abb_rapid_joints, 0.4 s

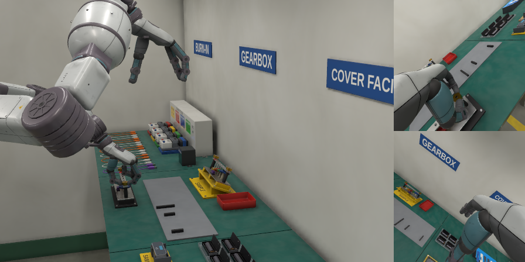R joints 112 60 -48 117 -104 105 -131, 630 -290 538, 0 0 -100, 100 0 0, 119, tips 21 -14 152, 30 130 154, 6 130 155. L joints 91 60 -89 128 37 -56 56, 599 137 80, 3 -2 -100, -90 43 -3, 8, tips 26 -37 133, 26 -76 135, 9 -55 79. Torso joints 473. Base. Camera 266 -1655 691, 32 92 -22, 94 -34 -2
T_ROB_R: MoveAbsJ [111.6,59.5,-47.7,117.1,-103.8,104.5,-131.3], vmax, fine, tool0;
T_ROB_R: g_MoveTo 119.0;
T_ROB_R: Set_thumb [21.3,-13.6,151.9];
T_ROB_R: Set_index [30.0,129.6,153.6];
T_ROB_R: Set_middle [5.7,130.3,154.5];
T_ROB_L: MoveAbsJ [90.5,59.6,-89.0,127.7,37.4,-56.3,55.6], vmax, fine, tool0;
T_ROB_L: g_MoveTo 8.4;
T_ROB_L: Set_thumb [26.2,-36.7,132.7];
T_ROB_L: Set_index [26.5,-75.8,135.0];
T_ROB_L: Set_middle [8.7,-55.2,78.7];
Set_torso [473.0];
Set_base [0.0,0.0,0.0];

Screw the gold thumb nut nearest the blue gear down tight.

T_ROB_L: MoveAbsJ [90.5,59.7,-89.1,127.7,37.6,-56.1,55.3], vmax, fine, tool0;
T_ROB_L: g_MoveTo 18.1;
T_ROB_L: Set_thumb [26.2,-28.9,134.2];
T_ROB_L: Set_index [25.8,-84.7,134.6];
T_ROB_L: Set_middle [8.7,-54.7,82.7];
Set_base [-0.1,0.0,0.0];
